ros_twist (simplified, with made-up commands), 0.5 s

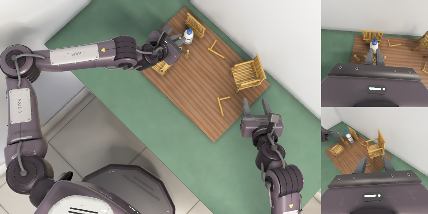R 597 -171 180, 68 47 -56, 57 -82 -1, 48. L 670 141 105, 74 -17 -65, -22 -97 0, 8. Base. Camera 234 -62 1330, 17 10 -98, 55 -84 0

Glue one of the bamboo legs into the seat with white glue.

right_twist: {linear: {x: 0.045, y: 0.240, z: -0.062}, angular: {x: 0.23, y: -0.34, z: -0.02}}
right_gripper: {position: 0.048}
left_twist: {linear: {x: -0.062, y: 0.155, z: 0.044}, angular: {x: 0.00, y: -0.01, z: -0.15}}
left_gripper: {position: 0.000}
cmd_vel: {linear: {x: 0.000, y: 0.000}, angular: {z: 0.000}}
